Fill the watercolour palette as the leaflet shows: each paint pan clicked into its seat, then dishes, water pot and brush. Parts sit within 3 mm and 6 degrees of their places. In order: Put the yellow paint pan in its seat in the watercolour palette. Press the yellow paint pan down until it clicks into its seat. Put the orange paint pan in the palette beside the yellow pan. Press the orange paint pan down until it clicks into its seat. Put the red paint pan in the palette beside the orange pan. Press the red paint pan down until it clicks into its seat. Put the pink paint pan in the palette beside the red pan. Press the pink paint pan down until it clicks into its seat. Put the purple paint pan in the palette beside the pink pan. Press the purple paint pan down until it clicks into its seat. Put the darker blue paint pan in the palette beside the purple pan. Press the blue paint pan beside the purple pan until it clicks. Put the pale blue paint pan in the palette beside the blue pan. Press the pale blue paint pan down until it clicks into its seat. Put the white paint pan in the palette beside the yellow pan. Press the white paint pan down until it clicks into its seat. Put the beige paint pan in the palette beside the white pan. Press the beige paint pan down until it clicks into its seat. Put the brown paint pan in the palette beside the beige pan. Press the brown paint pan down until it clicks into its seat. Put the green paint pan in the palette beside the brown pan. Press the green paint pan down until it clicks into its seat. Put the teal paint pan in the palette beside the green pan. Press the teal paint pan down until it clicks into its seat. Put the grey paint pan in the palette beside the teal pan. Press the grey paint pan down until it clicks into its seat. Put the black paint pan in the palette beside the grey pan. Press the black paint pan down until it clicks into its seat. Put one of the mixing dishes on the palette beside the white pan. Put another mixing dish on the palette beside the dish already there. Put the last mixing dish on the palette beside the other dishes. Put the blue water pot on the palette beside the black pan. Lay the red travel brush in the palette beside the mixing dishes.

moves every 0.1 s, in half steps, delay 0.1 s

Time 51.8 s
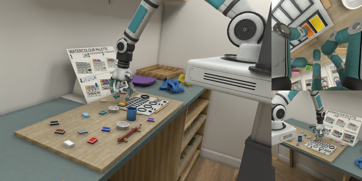C516 R485589532494600503413494548036t500459646i526492608m510515647r489515647l474492609e537444496

R501518502
R503518500
Rt500500501
R503514500t500499502
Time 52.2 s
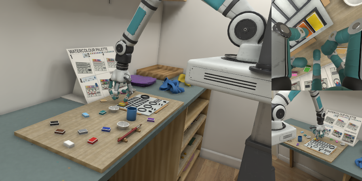C516 R485591532495600503413495548035t500460645i526492608m510515647r489515647l474492609e536445496

Rt500499503
Rt500498504
R500510500t500497504
R500494497t500495504
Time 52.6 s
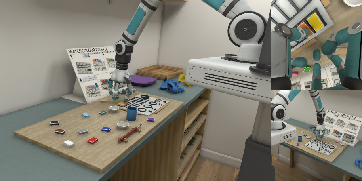C516 R485590532496600502413495548034t500461647i526492608m510515647r489515647l474492609e536445496

R498476484502506506500t500494502
R495466442501520504500t500494500
R490464401498534501500t500500498
R488472381497542500500t500503498
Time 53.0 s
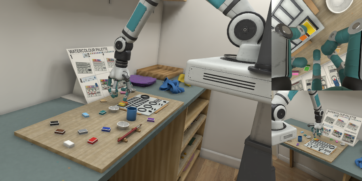C516 R483585520495600503420494560038t500455649i526492608m510515647r489515647l474492609e537439489

R486480375497544500500
R486484375497546500500t500502499
R486484375494546499500
R486482375494546499500
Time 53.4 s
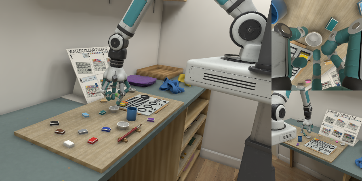C516 R479581493496600503445496583036t500459647i526492608m510515647r489515647l474492609e536434474

R485484373497546500500
R485486373497546500500
R486486375494546499500
R486486375494546499500
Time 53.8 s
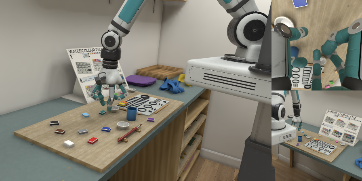C516 R475578465498600502476498597036t500459647i526492608m510515647r489515647l474492609e535432460

R484488376496546498500
R486492377496544498500
R487492386497540500500
R490494414497530500500
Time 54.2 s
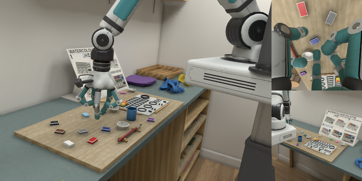C516 R472577441499600501505499600036t500459647i526492608m510515647r489515647l474492609e535433450

R495494445497520500500
R499496474497512500500
hold
R503500500500500500500
